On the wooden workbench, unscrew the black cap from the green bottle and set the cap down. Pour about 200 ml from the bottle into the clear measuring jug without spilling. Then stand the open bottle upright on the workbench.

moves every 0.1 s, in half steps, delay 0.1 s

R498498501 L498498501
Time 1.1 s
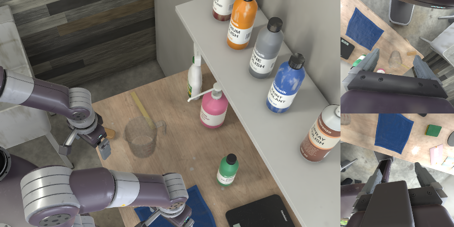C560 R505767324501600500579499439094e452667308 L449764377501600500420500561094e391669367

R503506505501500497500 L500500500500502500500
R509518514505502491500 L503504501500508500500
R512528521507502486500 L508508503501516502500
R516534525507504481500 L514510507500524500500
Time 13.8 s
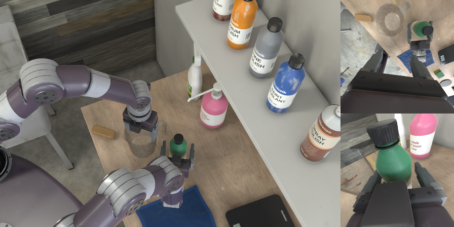C560 R512842415511526596599500489094e497759352 L481793402500600500593500463075e429693384

hold
R496498500500500500460
R496498500500500500460
R497498499500500500460
R498498501500500500490
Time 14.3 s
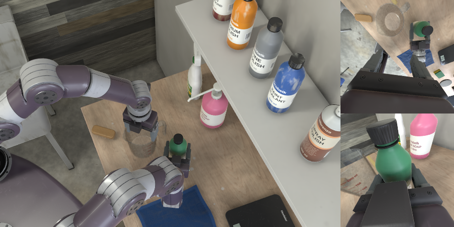C560 R512842415511526596599500489066e497760352 L481793402500600500593500463075e429693384

R498498501500500500490
R497498499500500500490
R497498499500500500490
hold
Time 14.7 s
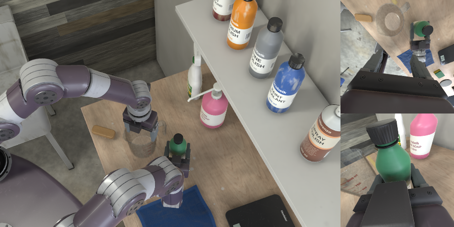C560 R512842415511526596599500489064e497760352 L481793402500600500593500463075e429693384

hold
hold
hold
R497486499 L505506496500504500500
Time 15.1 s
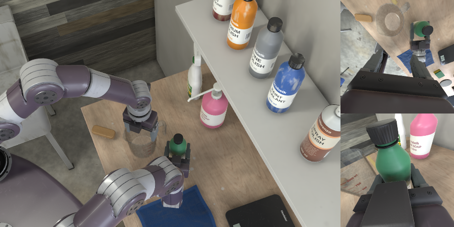C560 R512842415511526596599500489064e497760352 L481793402500600500593500463075e429693384

R493476494 L515516489500506500500
R478472477 L523524483500508500500
R462476456502502499500 L527530478500510500500
R452484441502504499500 L529532477501510497500
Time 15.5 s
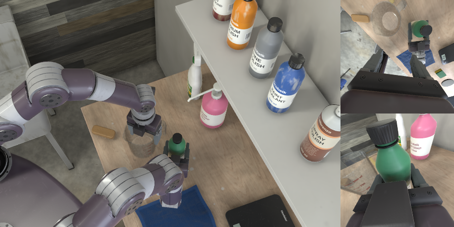C560 R511840414511526596599500489064e497755351 L484796400499600500592500461075e432697383

R448494436 L532532478501510497500
R452506445 L533534480499510498500
R463516460500502500500 L531532481499510498500
R479520479500502500500 L525526484500508500500
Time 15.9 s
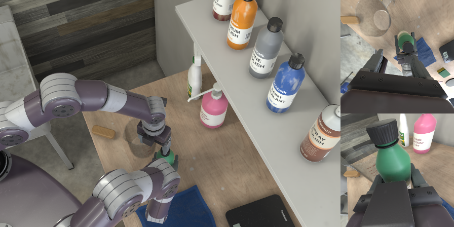C560 R500838400513526596599500487064e496755348 L492804395500600500588500453075e439705381

R490520494 L518520487500506500500
R495512498 L507510492
hold
hold
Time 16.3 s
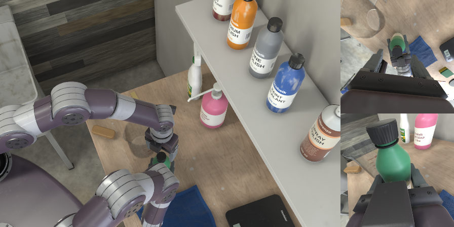C560 R498842397514526596599500486064e495759347 L497809392499600500586501448075e442711380

hold
hold
hold
hold
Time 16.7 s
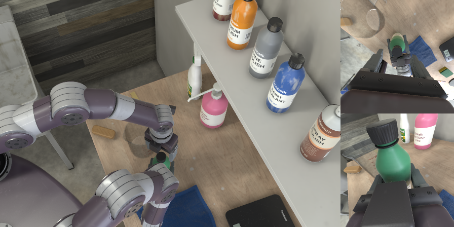C560 R498842397514526596599500486064e495759347 L497809392500600500586500449075e442710380

L496498500
hold
hold
L495508498500500500491
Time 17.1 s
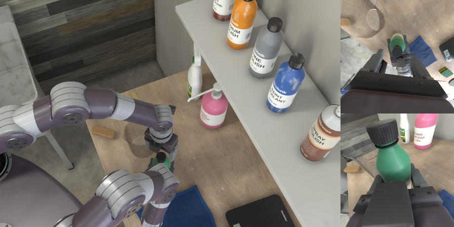C560 R498842397514526596599500486064e495759347 L497809392500600500586500449075e442710380

L495520498500500500479
L494532496
L492540497
L495536498
